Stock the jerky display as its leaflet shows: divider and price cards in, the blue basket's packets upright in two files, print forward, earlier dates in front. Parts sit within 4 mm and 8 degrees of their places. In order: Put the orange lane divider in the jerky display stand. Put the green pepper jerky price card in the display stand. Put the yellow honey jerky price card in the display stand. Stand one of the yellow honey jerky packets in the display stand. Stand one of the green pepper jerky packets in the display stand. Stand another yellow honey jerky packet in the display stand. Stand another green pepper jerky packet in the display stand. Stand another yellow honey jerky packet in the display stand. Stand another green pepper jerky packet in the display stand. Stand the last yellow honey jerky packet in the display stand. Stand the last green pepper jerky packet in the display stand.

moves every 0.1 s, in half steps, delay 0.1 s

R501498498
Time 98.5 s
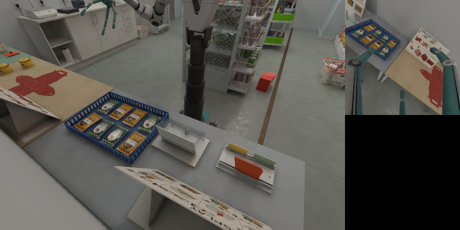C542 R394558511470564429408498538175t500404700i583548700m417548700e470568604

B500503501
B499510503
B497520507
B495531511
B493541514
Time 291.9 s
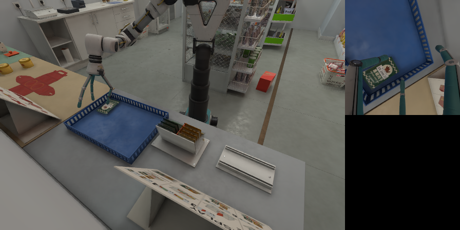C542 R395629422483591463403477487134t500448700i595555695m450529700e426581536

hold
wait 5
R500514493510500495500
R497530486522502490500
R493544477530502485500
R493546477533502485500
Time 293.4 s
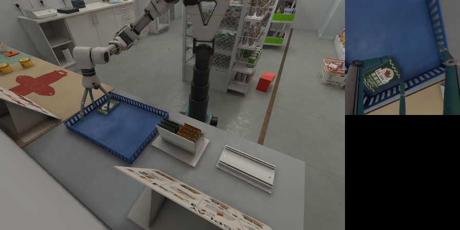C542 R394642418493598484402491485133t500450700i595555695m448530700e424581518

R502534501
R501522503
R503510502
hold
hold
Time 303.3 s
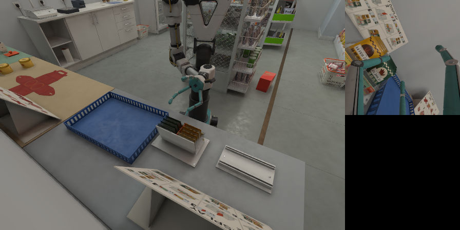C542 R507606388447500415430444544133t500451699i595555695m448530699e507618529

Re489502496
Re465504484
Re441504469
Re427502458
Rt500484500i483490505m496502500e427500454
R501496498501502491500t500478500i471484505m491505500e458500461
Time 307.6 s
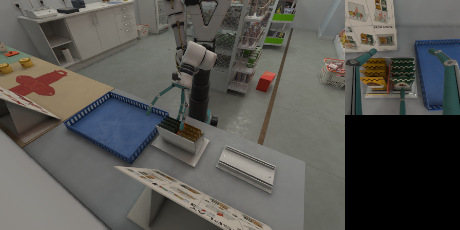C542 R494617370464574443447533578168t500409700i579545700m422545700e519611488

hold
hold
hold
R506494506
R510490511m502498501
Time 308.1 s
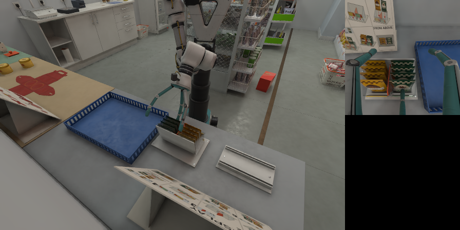C542 R493617369464575444447533578169t500409700i579545700m420546699e519610486

R514476520e502500504
R519458527m501499500e507498500
R524434538e515494495
R534422548501498503500m499501500e525492494
R547432558500492512500m499501500e519500511
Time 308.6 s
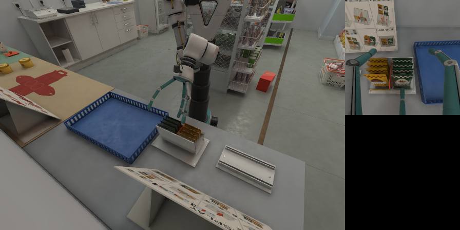C542 R496609374464574443446534578167t500409700i579545700m423544700e520610487

R553460567501484522500e504514540
R562500575503474534500e480530576
R568528581504466544500e457536598
R572544578503462549500e445534607
R566544572503464546500e441528598
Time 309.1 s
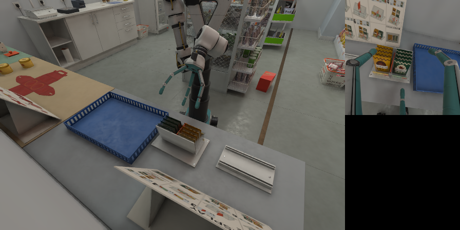C542 R508605389459567438429519568168t500409700i579545700m421545700e520613497

R554536558501472538500e450518575
R540528543502478527500
R525516524502488515500
hold
R505500503501498503500
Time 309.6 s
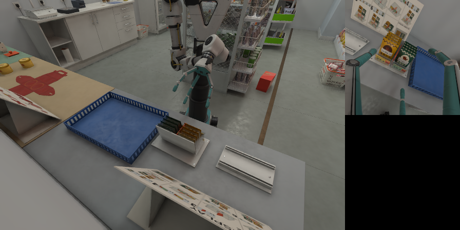C542 R517611398456558431416500554168t500409700i579545700m421545700e510618513

hold
hold
hold
hold
hold
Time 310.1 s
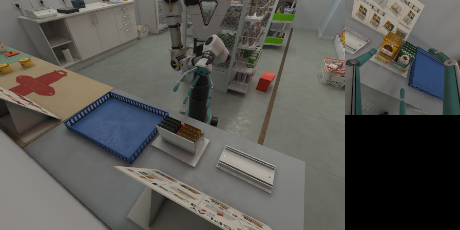C542 R517611398456557431415499553168t500409700i579545700m421545700e510618513

hold
hold
hold
hold
hold
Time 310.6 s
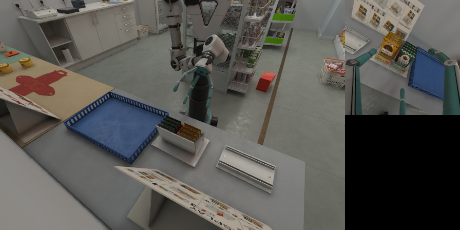C542 R517611398456558431415500553168t500409700i579545700m421545700e510618513

done
